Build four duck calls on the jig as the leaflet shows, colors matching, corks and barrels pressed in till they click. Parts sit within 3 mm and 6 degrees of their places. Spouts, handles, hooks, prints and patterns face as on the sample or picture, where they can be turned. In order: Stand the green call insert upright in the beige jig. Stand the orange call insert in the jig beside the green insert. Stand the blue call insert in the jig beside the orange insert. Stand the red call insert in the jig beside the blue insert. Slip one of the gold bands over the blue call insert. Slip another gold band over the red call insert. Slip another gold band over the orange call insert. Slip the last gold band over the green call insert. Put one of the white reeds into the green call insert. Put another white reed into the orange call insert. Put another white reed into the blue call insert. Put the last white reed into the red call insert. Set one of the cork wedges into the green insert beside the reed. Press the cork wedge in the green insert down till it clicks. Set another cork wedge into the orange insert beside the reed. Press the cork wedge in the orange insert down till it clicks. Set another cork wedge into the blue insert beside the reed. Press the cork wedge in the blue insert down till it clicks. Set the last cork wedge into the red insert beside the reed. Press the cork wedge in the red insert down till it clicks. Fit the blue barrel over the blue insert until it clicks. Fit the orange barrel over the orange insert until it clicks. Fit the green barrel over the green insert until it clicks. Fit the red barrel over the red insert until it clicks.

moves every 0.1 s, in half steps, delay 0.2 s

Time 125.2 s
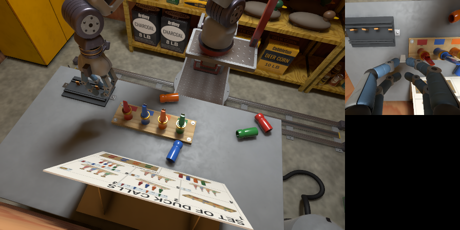C558 R452643360497600492597501475011t518487647i518515646m482512646r482489646e515541423

R554506479494498500500
R529508490497498500500
R510504496
hold
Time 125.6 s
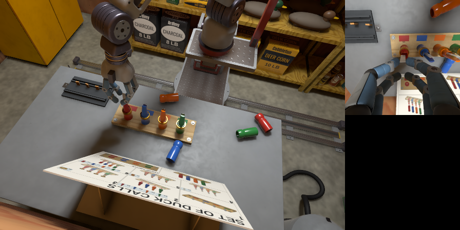C558 R467643354496599487597501476011t518487647i518515646m482512646r482489646e525535424

Ri500499500
hold
hold
hold
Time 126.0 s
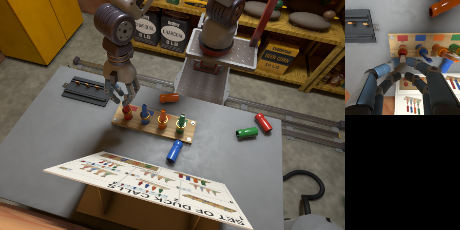C558 R467644354496599487597501476011t518487647i518515647m482512646r482489646e526535424

hold
hold
R500506497499502501500
R497514494499504501500
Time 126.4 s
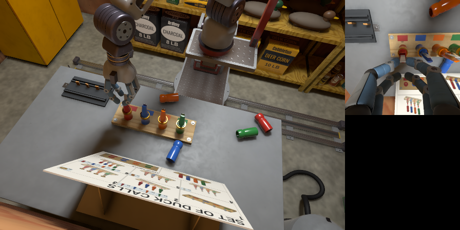C558 R467644354496599487597501476012t518488647i518515647m482512646r482489646e526535424

R497520494
R499522496
R501520499
R500520500
